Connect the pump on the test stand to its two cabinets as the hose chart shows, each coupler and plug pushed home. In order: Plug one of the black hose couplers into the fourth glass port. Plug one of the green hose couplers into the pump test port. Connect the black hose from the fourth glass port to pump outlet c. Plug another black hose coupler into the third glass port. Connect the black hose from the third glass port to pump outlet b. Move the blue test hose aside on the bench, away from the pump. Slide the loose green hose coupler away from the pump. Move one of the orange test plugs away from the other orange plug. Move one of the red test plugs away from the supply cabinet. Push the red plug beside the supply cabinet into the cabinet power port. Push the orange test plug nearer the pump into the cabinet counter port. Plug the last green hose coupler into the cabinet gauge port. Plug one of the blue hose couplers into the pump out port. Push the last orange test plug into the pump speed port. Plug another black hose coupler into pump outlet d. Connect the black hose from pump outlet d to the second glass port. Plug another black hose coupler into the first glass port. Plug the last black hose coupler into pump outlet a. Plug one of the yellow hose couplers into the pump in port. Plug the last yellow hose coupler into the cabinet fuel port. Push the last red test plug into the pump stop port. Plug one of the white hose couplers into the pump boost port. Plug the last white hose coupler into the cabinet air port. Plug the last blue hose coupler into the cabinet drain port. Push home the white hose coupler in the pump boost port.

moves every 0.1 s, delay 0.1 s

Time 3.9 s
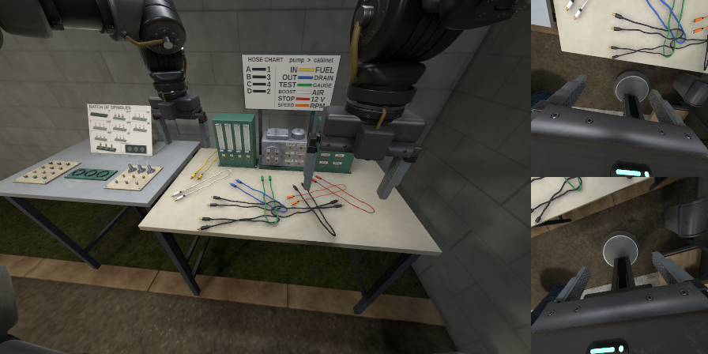C538 R534551307500600500598500481110e579469255 L446560367500600500598500481110e416490310 E510538

hold
R500498500 L500498500
R500492500e500493500 L500492500e500493500
R500485500e500484500 L500485500e500484500
R500478499e500478500 L501477499e500478500
R500473499e499476498 L500472499e502475499
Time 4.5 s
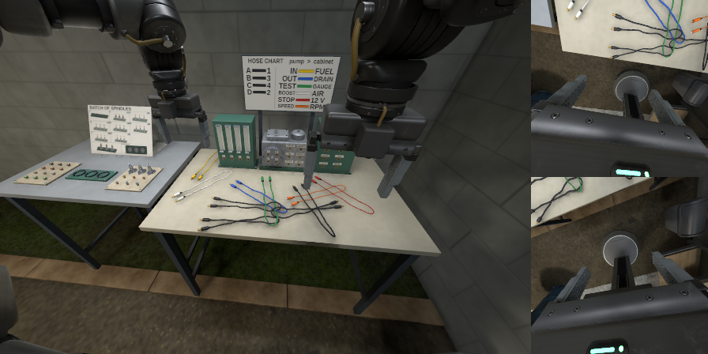C538 R534551307500600500598500481110e579468254 L446560367500600500598500481110e416490310 E510538

R500472499e499476498 L500472500e502475499
R500474500e500476499 L500474500e502476499
R500477500e500477500 L500477500e500477500
R500478500e500478500 L500479500e499478500
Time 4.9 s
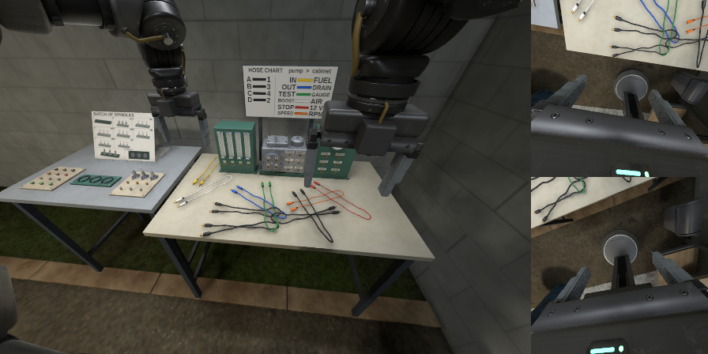C538 R534550307500600500598500481110e579468254 L446558367500600501598500481110e417489310 E510538

R500478500e500478500 L500478500e500478500
R500479500e500478501 L500479500e500479500
R500478500e500478500 L500478500e500478500
R501478500e500478500 L500478499e499478500
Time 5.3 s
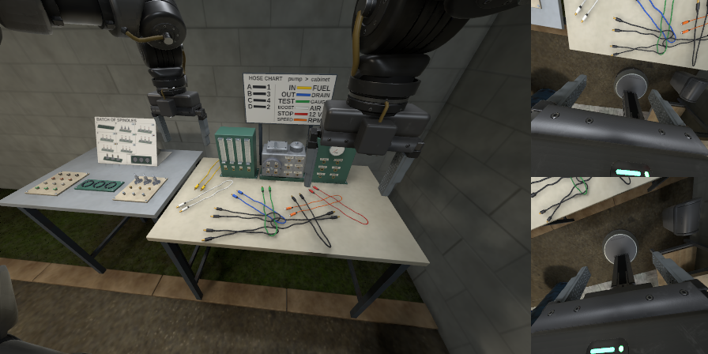C538 R534550307500600500598500481110e579468254 L446558367500600500598500481110e417489310 E510538

R500480500e501478501 L500480500e499479500
R500485500e502479504 L500484500e496481502
R500492500 L500492500e497488502
hold
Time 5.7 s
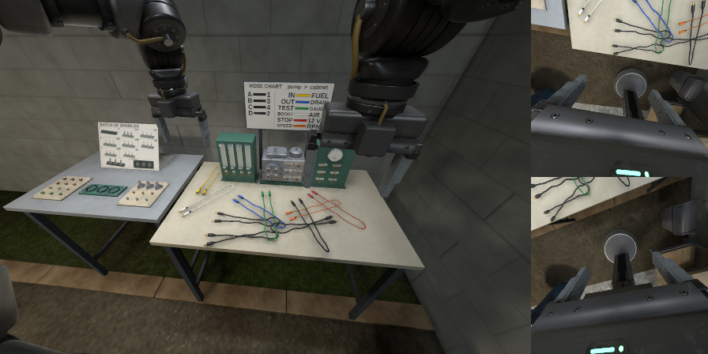C538 R534551307500600500598500481110e579468255 L446559367500600500598500481110e417489310 E510538

hold
hold
hold
R500499499
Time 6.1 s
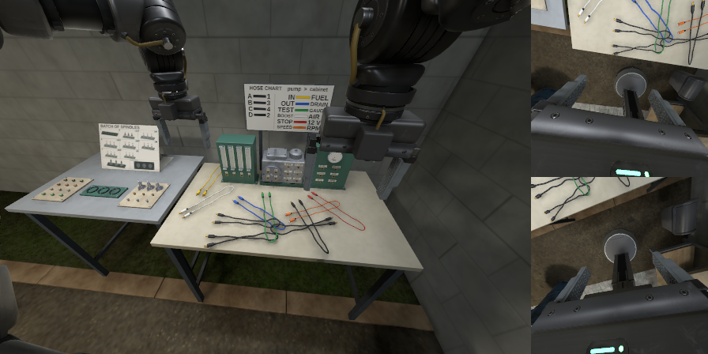C538 R534552307500600500598500481110e579469255 L446560367500600500598500481110e416490310 E510538

hold
L500503501500501500500
L501509503500503501500
L503518505500505501500
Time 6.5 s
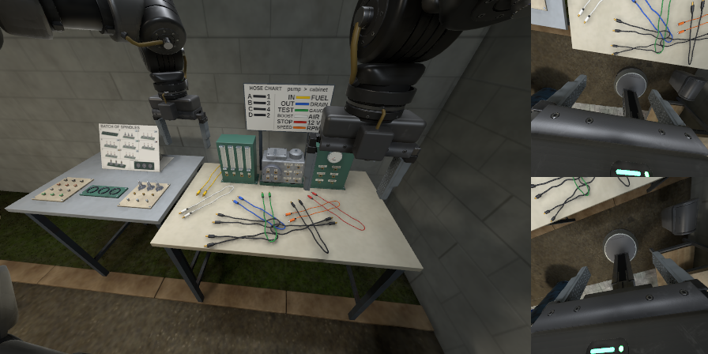C538 R534552307500600500598500481110e579469255 L446561367500600501598500481110e416490311 E510538

L504526507501507501500e496515513
L506534508502509501500e493521517
L508542509502512501500e493526520
L510549509503514501500e493530522
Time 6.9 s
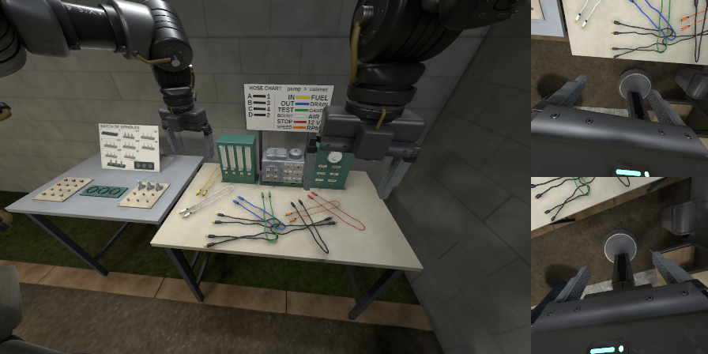C538 R534551307500600500598500481110e579469255 L447570370498600502596502472110e415495315 E510538

L513554509504515500500e491535523
L517558507505515498500e489539523
L521561505506516497500e487545523
L525562502507516495500e486550521
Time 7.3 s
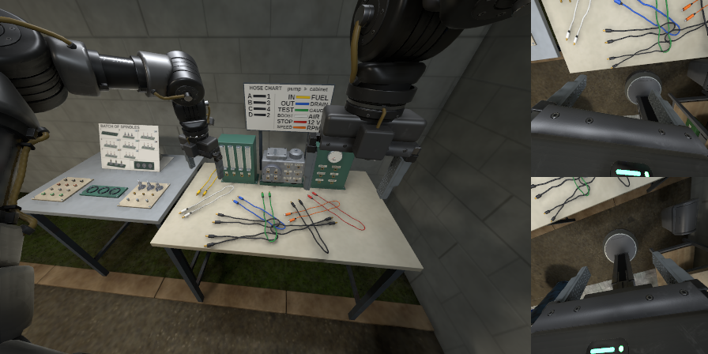C538 R534551307500600500598500481110e579469255 L453592373499600506588504453110e412509324 E510538

L528562499509515493500e484554518
L529559496510513491500e482556514
L530554493511511489500e480559510
L529548491512509488500e478560505
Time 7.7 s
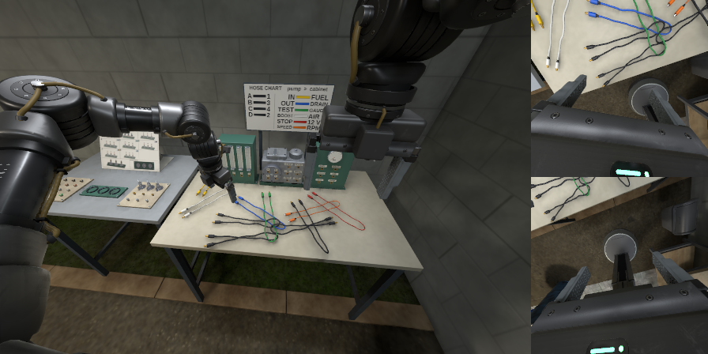C538 R534551307500600500598500481110e579469255 L464616373509598517577504436110e407530332 E510538

L527542489514506488500e477561500
L523534488515502488500e478559496
L518528488515499487500e477559489
L511521489514496488500e477556485
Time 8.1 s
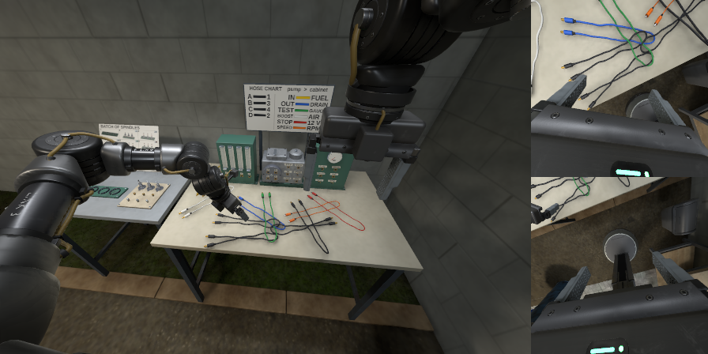C538 R534552307500600500598500481110e579469255 L474634369526591532572504430110e399554333 E510538

L504514490514494489500e476551481
L497509490514491491500e477547479
L490506490513489493500e478543477
L484502491512488494500e478538474
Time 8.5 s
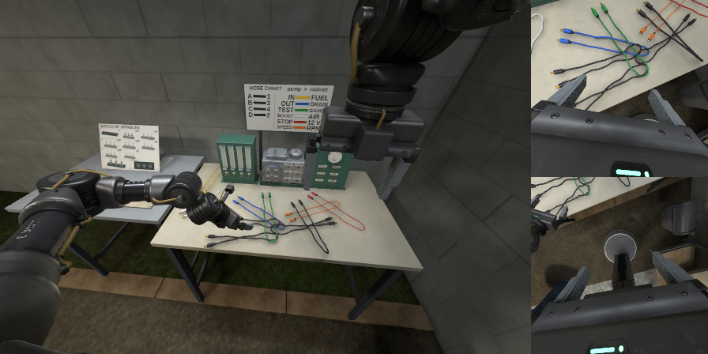C538 R534552307500600500598500481110e579469255 L477640365535579551578506437110e390574327 E510538

L479500492511487496500e479533474
L476498492510487497500e481528474
L475497491509488499500e483523476
L474496491508488500500e484520478
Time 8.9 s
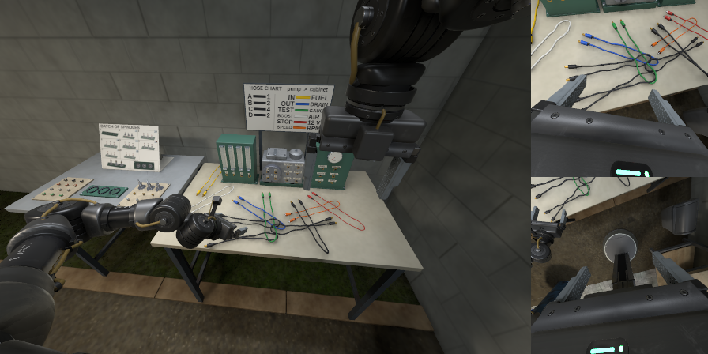C538 R534552307500600500598500481110e579469255 L469641361530568568588509453110e382587317 E510538

L476496492507489500500e487514479
L478496493505490500500e489512483
L481497494504492501500e492509486
L486497495503494501500e495507490
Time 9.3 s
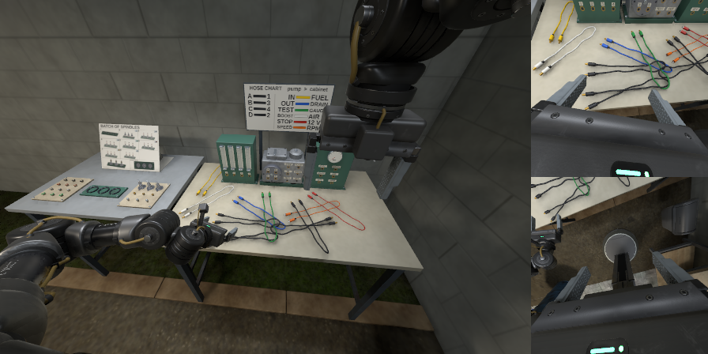C538 R534551307500600500598500481110e579469255 L459639358518561577594512468110e376593309 E510538

L491498496502496501500e497504494
Le498502497
hold
hold
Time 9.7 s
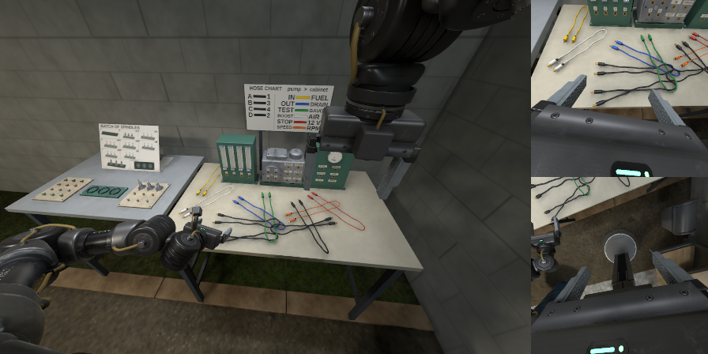C538 R534552307500600500598500481110e579469255 L455639357513559580596514474110e374596306 E510538

L500500500
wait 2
R500500500
R498502501500501501500
R496504502501503502500
R494507504501504503500
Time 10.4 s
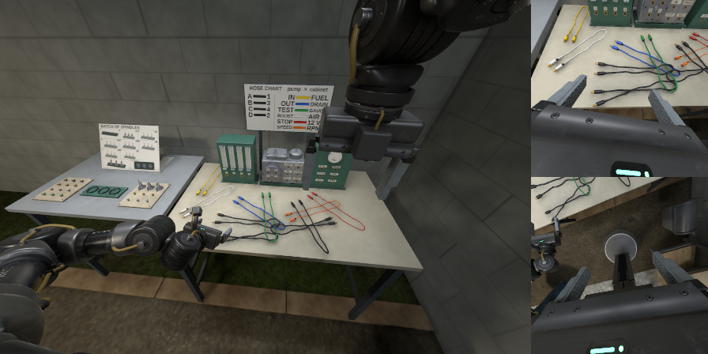C538 R533552308499600500598501480110e579469255 L455639357513559580596514474110e374596306 E510538

R492509506501506504500
R489511507501507505500
R486512508501509506500
R483514509501511507500
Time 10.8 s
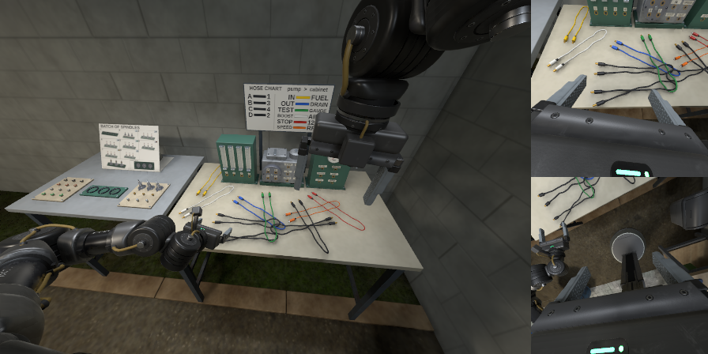C538 R530556310494600502596507472110e581471259 L455639357513559580596514474110e374596306 E510538

R481515509501513509500
R478515509500514511500e515517525
R476515509500516513500e517520528
R474515510499518515500e517523529
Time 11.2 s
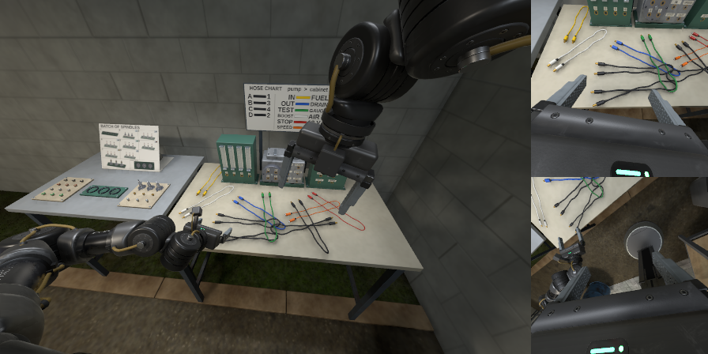C538 R522562314481598505587519455110e585476268 L455639357513559580596514474110e374595306 E510538

R471514509497521516500e517525529
R469512509495523518500e517528529
R467510509493525521500e518532530
R466506509491526523500e519535529
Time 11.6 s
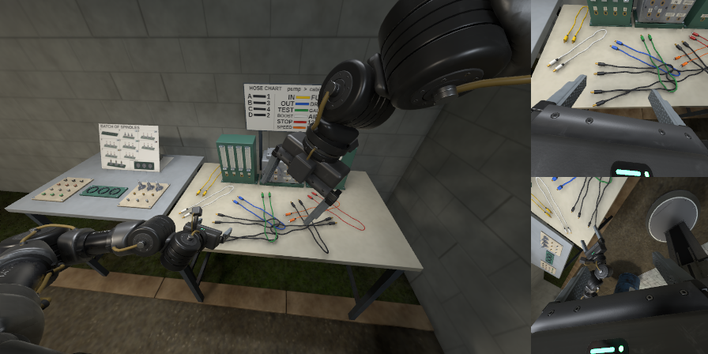C538 R510567318462592509564533431110e591486280 L455639357513559580596514474110e374596306 E510538

R467503509488529525500e520539529
R468499510485531526500e520543528
R471495512482532528500e520546526
R474491514478533531500e521550524 Le501502500
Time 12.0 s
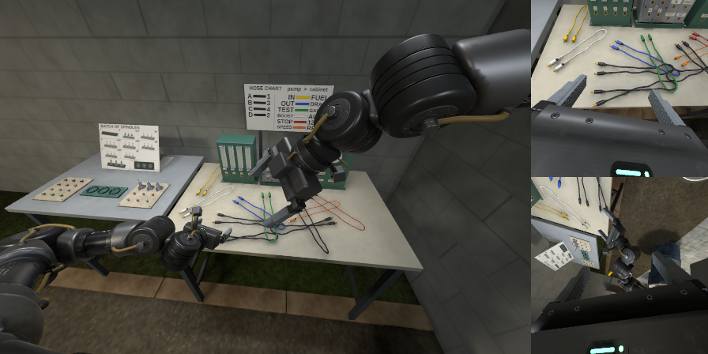C538 R496568322437577515518533407110e599500291 L455639357513559580596514474110e374595306 E510538

R479488517475534532500e521552521
R485486519472534534500e520556519
R491484522469534537500e520562516
R497484523466533538500e519566513
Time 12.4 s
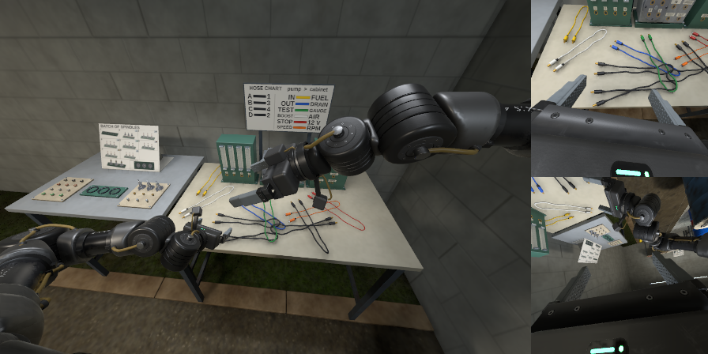C538 R489563329418550527465494406110e607521300 L455639357513559580596514474110e374595306 E510538

R504487523466529537500e516568509
R510490524466526537500e514570504
R515495523468523535500e512570500
R520501522470521533500e509570495
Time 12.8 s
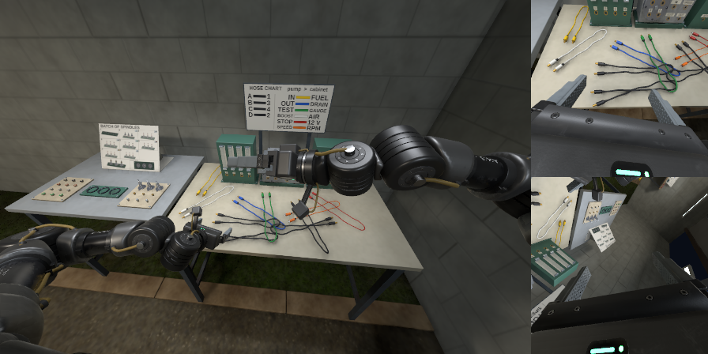C538 R491558338413523544453434442110e613547304 L455639357513559580596514474110e374595306 E510538

R524506521472520532500e507569491
R529510521473519531500e506569486
R534515521473519529500e504566481
R538520521473519529500e503564477
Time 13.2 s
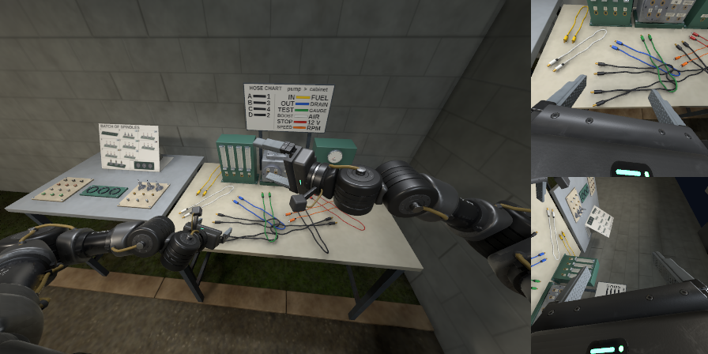C538 R501561347422507562480403485110e617574301 L455639357513559580596514474110e374595306 E510538

R542525520474520528500e502561473
R546531518475521528500e502558468
R549536516476521527500e501554465
R550539512477521525500e500550463
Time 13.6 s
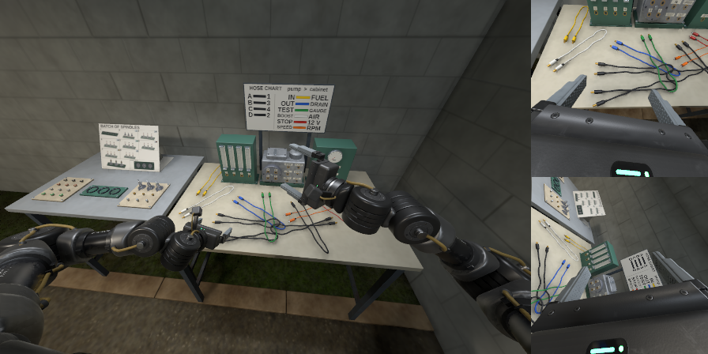C538 R519572355439505579520404521110e618598290 L455639357513559580595514474110e374595306 E510538

R552543508477522524500e499546461
R552545503479522523500e498541459
R552548498480522522500e498538458
R551548494481522520500e498533458 Le501502500
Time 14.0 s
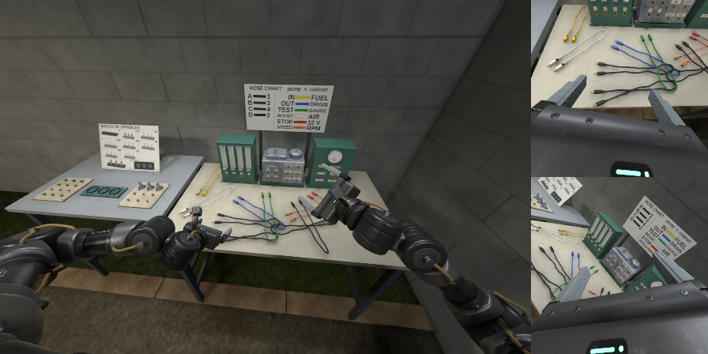C538 R540590357462515591558427536110e618616274 L455639357513559580596514474110e374595306 E510538

R550547490482522518500e497529459
R547546486484521517500e497525459
R545545483485521515500e497522460
R542542480486520513500e497518462
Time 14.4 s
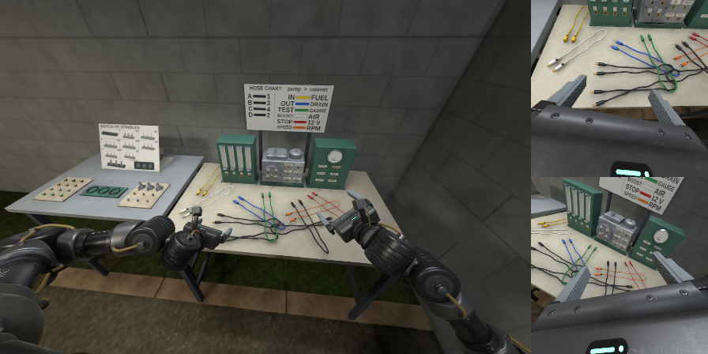C538 R560609353484531594584455530110e618628257 L455639357513559580596514474110e374595306 E510538

R540539479488519512500e497515465
R536535478489518510500e497512467
R533532478490516509500e497509470
R529528478491515508500e497507473
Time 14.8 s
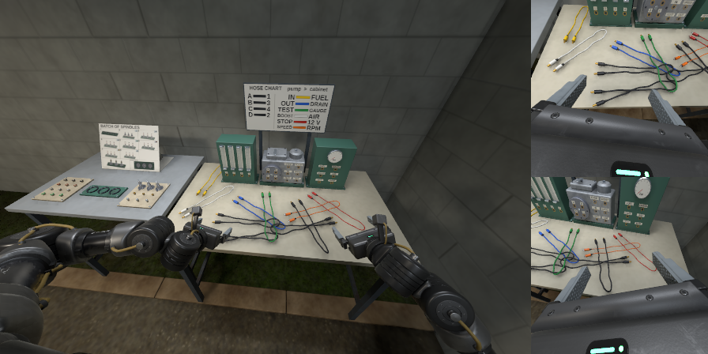C538 R575625344502545589596473512110e617634242 L454639357513559580596514474110e374595306 E510538

R525525479492513507500e498506476
R522522480493512505500e498505479
R519518483495510504500
R515514486496508503500
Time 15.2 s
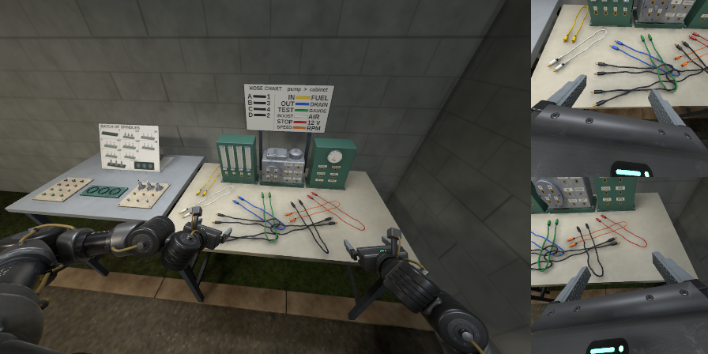C538 R585635335512555583598483497110e617636232 L455639357513559580596514474110e374595306 E510538

R511510489497507502500e500501490
R508506492498505502500e502499495
R504504495499503501500
R502502498
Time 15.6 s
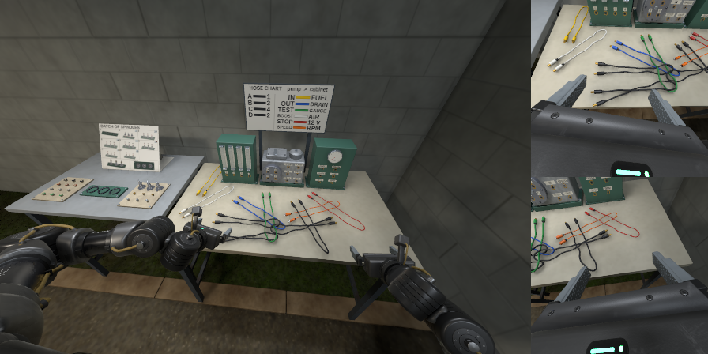C538 R589638331517558580598486489110e616637227 L455639357513559580596514474110e374595306 E510538

hold
hold
hold
B503500501
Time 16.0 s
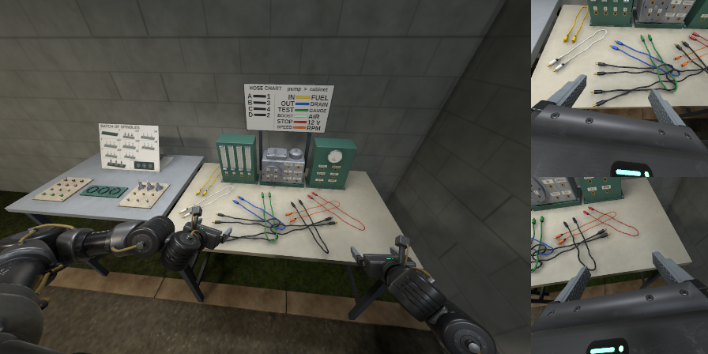C538 R590639331517558579598486489110e615637226 L455639357513559580596514474110e374595306 E510538

B513500502
B525500504
B537500505
B547500507
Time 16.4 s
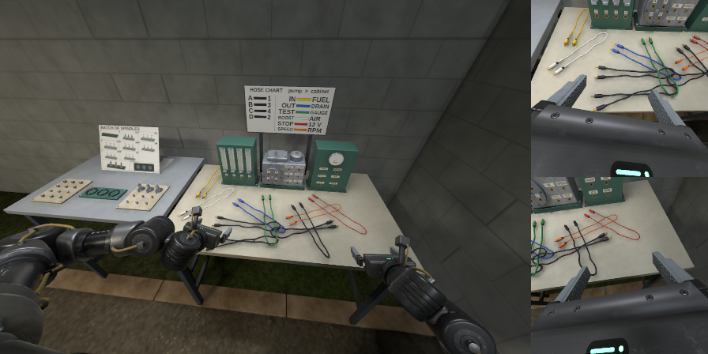C537 R590638332517558580598486489110e615638226 L455638357513558580596514474110e374595306 E510538

B555500508
B561501510
B564501510
B564501509
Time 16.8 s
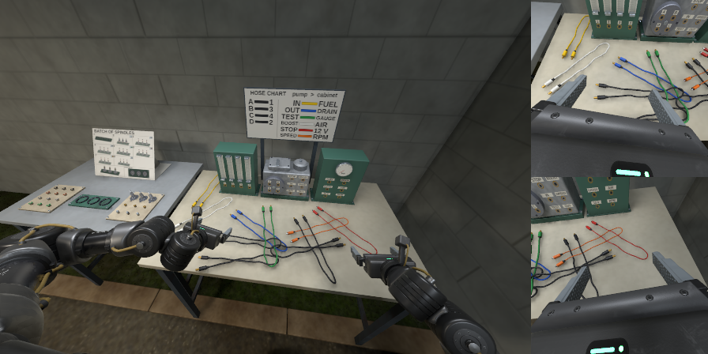C538 R590638331517558579598486489110e615637223 L454638357513559580596514474110e374595303 E510538

B563500508
B557500508
B550500508
B540500507
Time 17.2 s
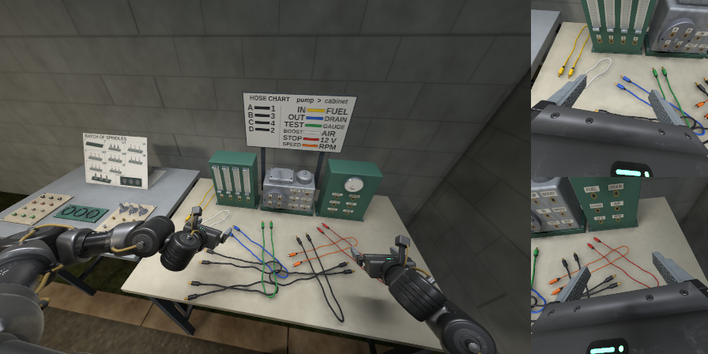C538 R590639330517559579598486489110e615637222 L454639356513559580596514474110e373595302 E510538

B529500504
B516500502
hold
hold
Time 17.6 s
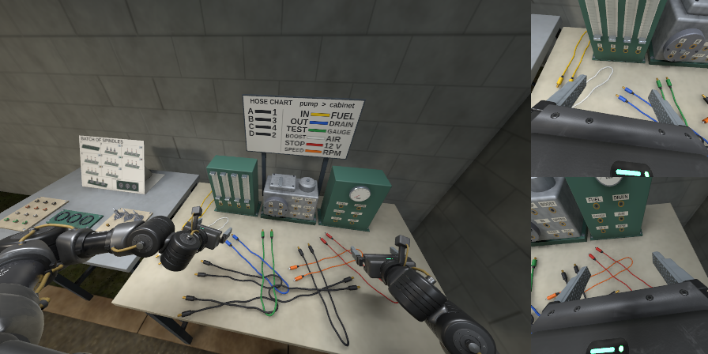C538 R590639330517559579598486489110e615637225 L454639356513559580596514474110e374595304 E510538

hold
hold
hold
E499501
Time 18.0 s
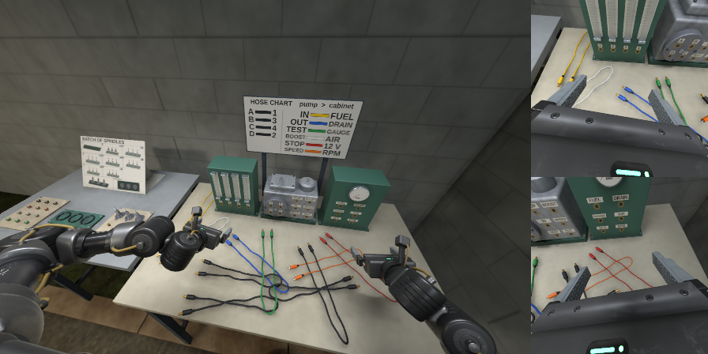C538 R590638331517558579598486489110e615637227 L455638357513559580596514474110e374595306 E510538

E487513
E469532
E456545
E462539
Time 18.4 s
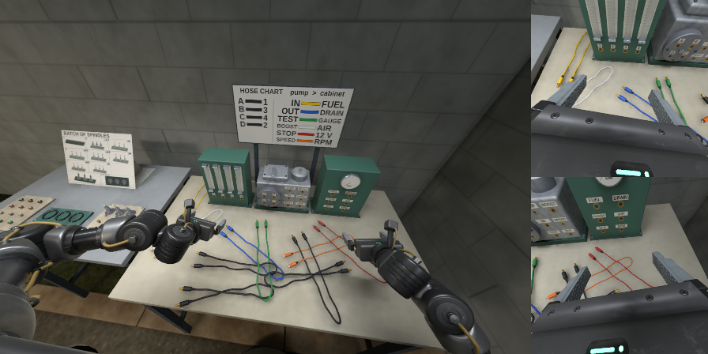C542 R582637338512558580599486496110e615636235 L446637354507559581597514481110e369594298 E506542

hold
hold
hold
hold
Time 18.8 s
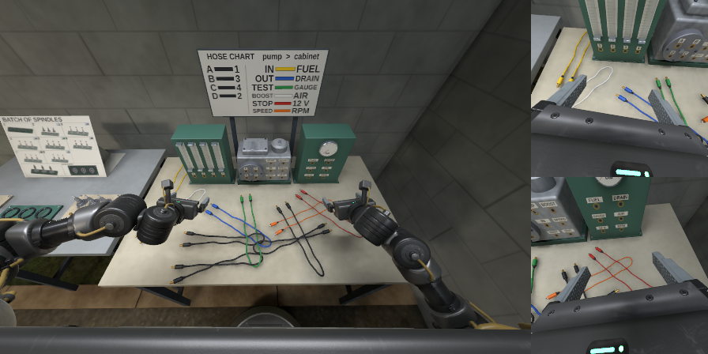C548 R571635347503559581599486506110e614634248 L433635348499559581599514491110e363591284 E500548

hold
hold
L500500500500500500495
hold
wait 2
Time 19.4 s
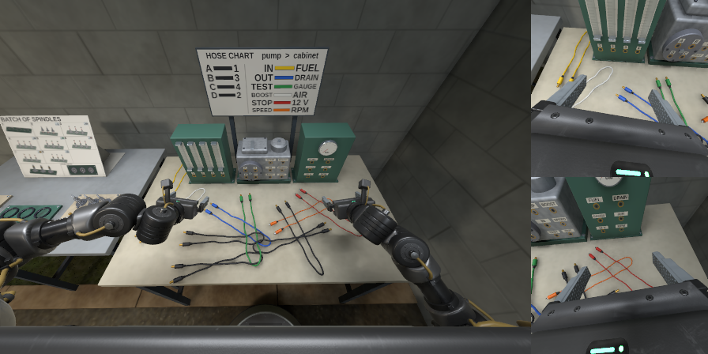C548 R571635347503558581599486506110e614634248 L433635348499559581599514491109e362591284 E500548

L500500500500500500486
hold
L500500500500500500480
hold
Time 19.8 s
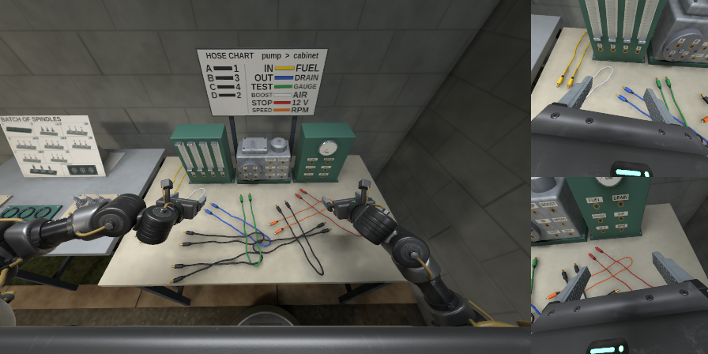C548 R571635347503558581599486506110e614634248 L433635348499559581599514491091e362591284 E500548

hold
hold
L500500500500500500481
hold
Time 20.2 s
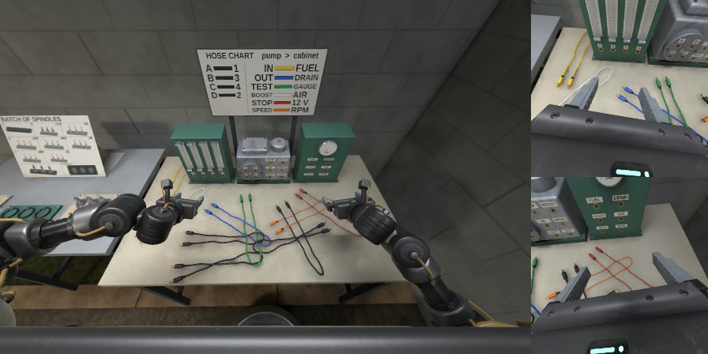C548 R571635347503558581599486506110e614634248 L433635348499559581599514491071e362591284 E500548

hold
hold
L500500500500500500486
hold
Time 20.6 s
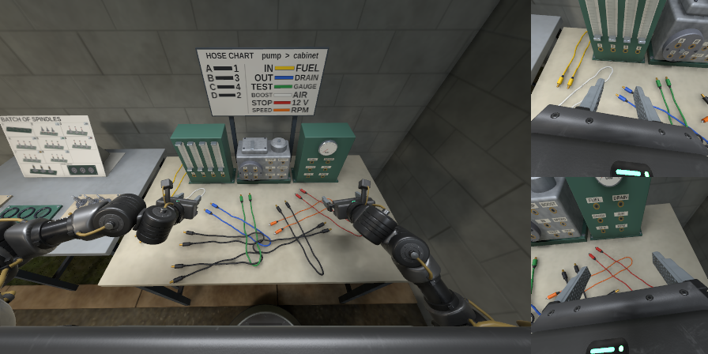C548 R571635347503558581599486506110e614634248 L433635348499559581599514491052e362591284 E500548

L500500500500500500494
hold
hold
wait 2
L502501502
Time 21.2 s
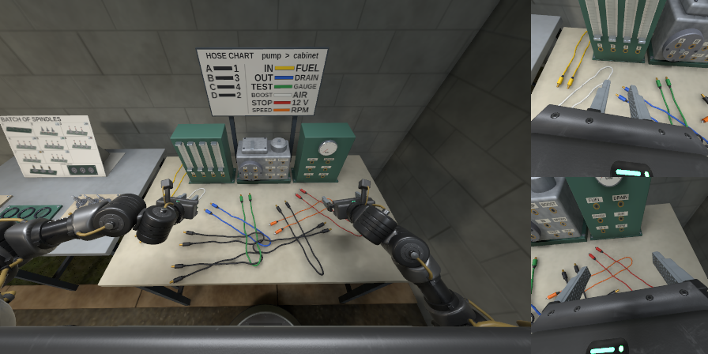C548 R571635347503558581599486506110e614634248 L433635348499559581599514491033e362591284 E500548

L505503506500499499500
L510506511500497498500
L515509517500495497500
L520513522500494496500
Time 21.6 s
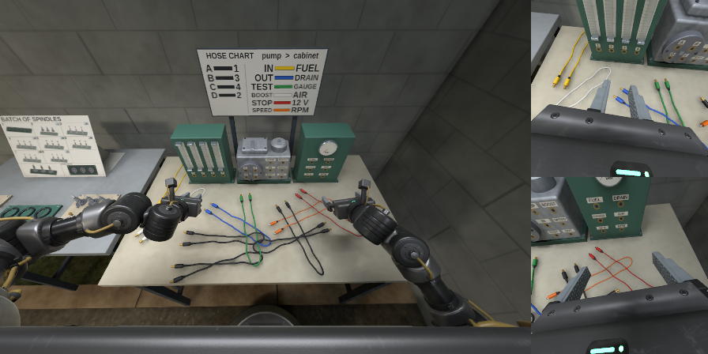C548 R571635347503558581599486506110e614634248 L436637351498559581599512494033e365593286 E500548

L525516525500493496500
L531518526499492495500
L537519527498491495500
L542522524497490494500
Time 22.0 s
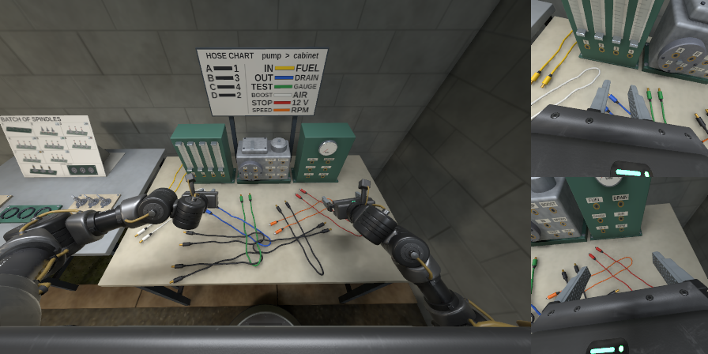C548 R571635347503559581599486506110e614634248 L446643362493560580600506504033e377601294 E500548

L548524522497489494500
L552524518497489494500
L556524513495489495500
L559523507494489495500
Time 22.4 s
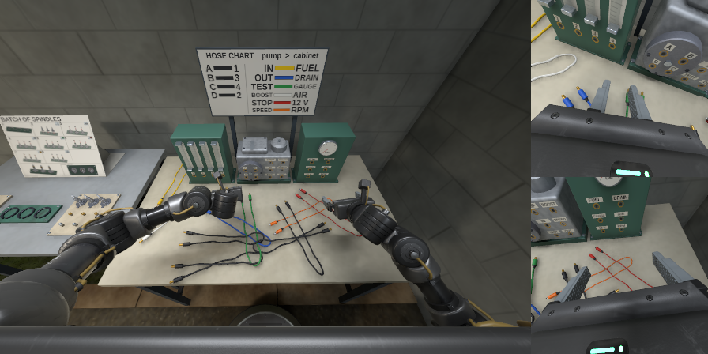C548 R571635347503559581599486506110e614634248 L466653370486564575598499519033e399612302 E500548

L560522501493489495500
L560519495493489496500
L559518489493490497500
L555515485493491497500
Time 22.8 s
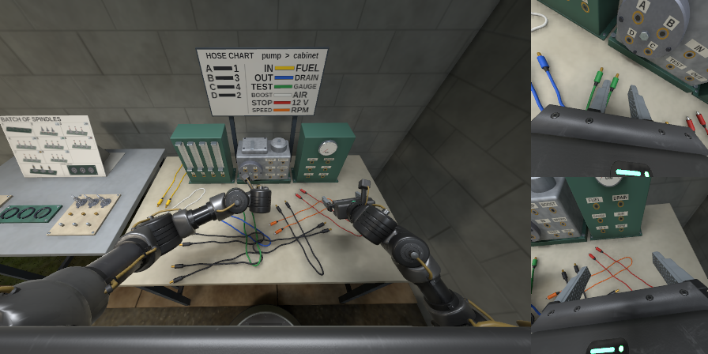C548 R571635347503559581599486506110e614634248 L489661370479572566594496534033e427620304 E500548

L552512482492492498500
L545509481493494499500
L539507481494495499500
L532505482495496499500
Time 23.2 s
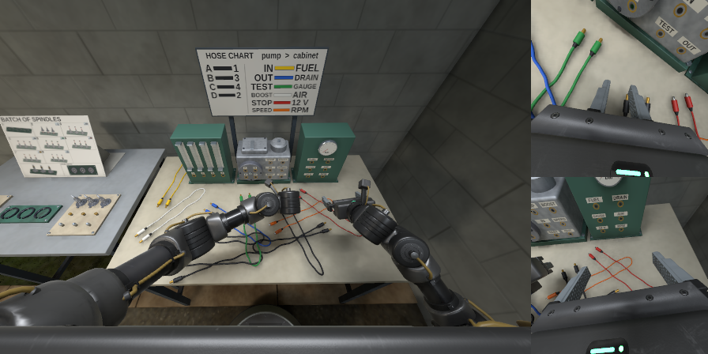C548 R570635347503559581599486506110e614634248 L509666363474579556590498544033e450621302 E500548

L525503485496497499500
L517502490497498500500
L508501495
L503500498
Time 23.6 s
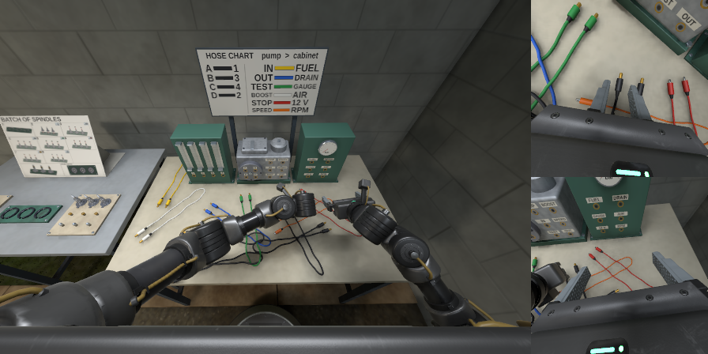C548 R570635347503558581599486506110e614634248 L518668358472582551588500548033e462620299 E500548

hold
hold
hold
L499503502
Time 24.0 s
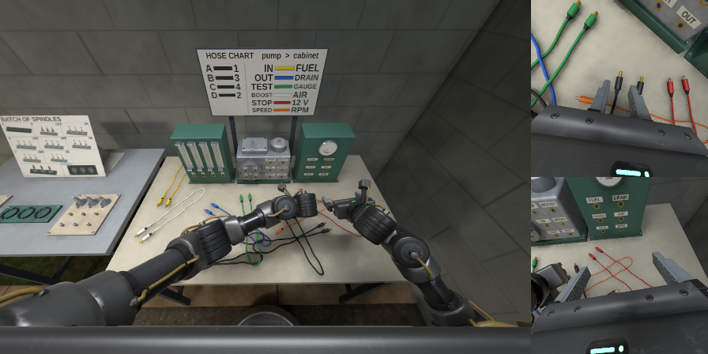C548 R571635347503558581599486506110e614634248 L519668358473582551588500548033e463620299 E500548

L498508504
L496515507500501500500
L495520508e501496504
Re500500500 L496520506
